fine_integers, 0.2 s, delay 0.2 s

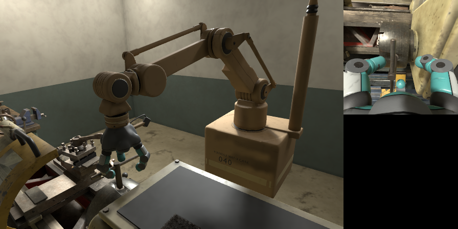R 739 -67 1297, -1 0 -100, 47 88 0, 66, tips 0 -43 117, 37 21 117, -38 22 117. Camera 1040 385 1623, -70 -63 -34, -65 76 -5
73865,-6688,129722,-7533,-30425,9,6591,0,-4322,11666,3722,2149,11724,-3799,2193,11688

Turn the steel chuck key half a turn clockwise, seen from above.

74525,-6447,129740,-12592,-28697,0,6612,0,-4302,11696,3736,2180,11732,-3813,2189,11678
